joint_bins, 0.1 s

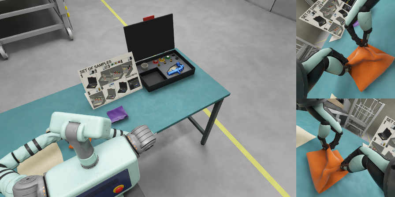R joints 23 21 -43 125 32 -101 98, 403 -28 55, 10 32 -94, 99 -6 8, 0, tips 12 38 104, 15 46 106, 3 43 105. L joints 58 46 -67 114 61 -70 65, 436 49 55, -3 -2 -100, -78 63 1, 0, tips 15 -37 102, 18 -49 105, 4 -46 104. Torso joints 285. Base. Camera -386 -19 1180, 57 -34 -75, -51 -86 0

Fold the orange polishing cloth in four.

129 132 127 132 133 130 126 0 128 128 128 128 128 128 128 128 128 127 129 127 136 125 119 144 1 128 128 128 128 128 128 128 128 128 128 128 128 128
